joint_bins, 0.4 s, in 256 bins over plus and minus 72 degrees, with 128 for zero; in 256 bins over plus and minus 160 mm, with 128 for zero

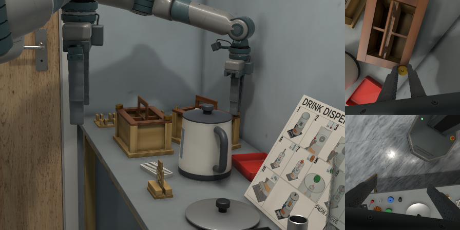R joints 83 43 -75 139 -86 100 -104, 406 -175 309, 0 0 -100, -35 94 0, 128. L joints 63 67 -75 77 82 -78 0, 580 601 127, -1 0 -100, 17 99 0, 23. Torso joints 776. Base. Camera 860 -1141 597, -26 93 -27, 96 28 3

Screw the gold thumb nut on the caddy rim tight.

128 128 128 128 128 128 128 255 126 128 132 129 127 127 184 74 128 128 128 128
